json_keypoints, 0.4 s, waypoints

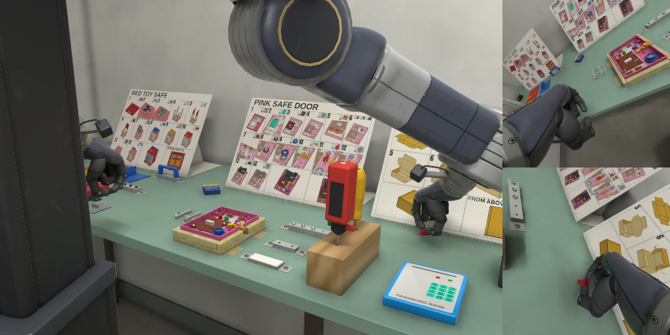R 597 -438 21, 0 0 -100, 91 42 0, 5, tips 18 32 107, 18 60 108, 7 45 63, -10 42 56, -22 42 51. L 422 238 115, 0 0 -100, -98 18 0, 3, tips 18 -33 106, 18 -60 107, 7 -43 74, -10 -40 66, -22 -39 60. Base. Camera -384 -294 428, 93 25 -27, 25 -97 -1
{"right": {"points": [596.9, -438.0, 141.1, 585.6, -443.5, 21.1, 608.4, -433.0, 21.1], "thumb": [18.1, 32.2, 106.6], "index": [18.3, 59.9, 108.1], "middle": [6.5, 44.7, 63.2], "ring": [-10.3, 42.1, 56.2], "little": [-22.0, 42.0, 50.7]}, "left": {"points": [422.0, 237.7, 235.3, 410.2, 239.9, 115.3, 433.2, 235.7, 115.3], "thumb": [18.0, -33.4, 106.0], "index": [18.3, -60.3, 107.5], "middle": [6.6, -43.4, 74.0], "ring": [-9.9, -40.1, 65.9], "little": [-21.6, -38.8, 59.7]}, "base": [0.0, 0.0, 0.000]}

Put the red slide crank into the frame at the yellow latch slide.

{"right": {"points": [568.8, -399.4, 282.7, 559.1, -402.7, 162.7, 577.7, -395.5, 162.6], "thumb": [18.1, 37.6, 103.7], "index": [19.7, 52.0, 104.1], "middle": [6.5, 44.8, 63.2], "ring": [-10.6, 42.3, 56.0], "little": [-21.7, 42.2, 50.4]}, "left": {"points": [422.0, 237.6, 235.2, 410.0, 239.7, 115.2, 433.4, 235.5, 115.2], "thumb": [17.9, -32.7, 106.2], "index": [18.3, -59.8, 107.4], "middle": [6.6, -43.5, 74.2], "ring": [-10.0, -40.1, 66.1], "little": [-20.6, -38.7, 59.8]}}
